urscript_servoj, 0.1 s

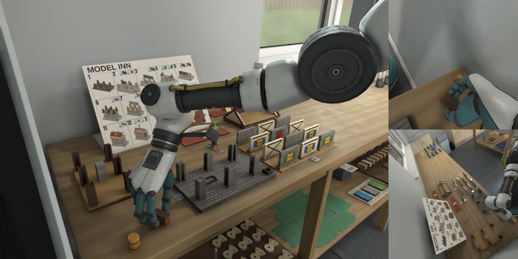R joints 45 7 34 42 -77 -91, 552 -197 16, 0 -1 -100, 22 98 0, 30, tips 15 24 125, 24 69 125, 6 69 125, -10 40 66, -21 39 60. Torso joints 463. Base. Camera 349 199 400, 26 -88 -40, -96 -28 -2
servoj([0.7832, 0.1169, 0.5924, 0.7373, -1.3419, -1.5922])
rq_move(175)
set_thumb([0.015, 0.024, 0.125])
set_index([0.024, 0.069, 0.125])
set_middle([0.006, 0.069, 0.125])
set_ring([-0.010, 0.040, 0.066])
set_little([-0.021, 0.039, 0.060])
set_torso([0.463])
set_base([0.000, 0.000, 0.0000])

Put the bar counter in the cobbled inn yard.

servoj([0.7821, 0.1169, 0.5942, 0.7363, -1.3427, -1.5915])
rq_move(180)
set_thumb([0.015, 0.027, 0.125])
set_index([0.024, 0.067, 0.125])
set_middle([0.006, 0.067, 0.125])
set_little([-0.021, 0.039, 0.059])
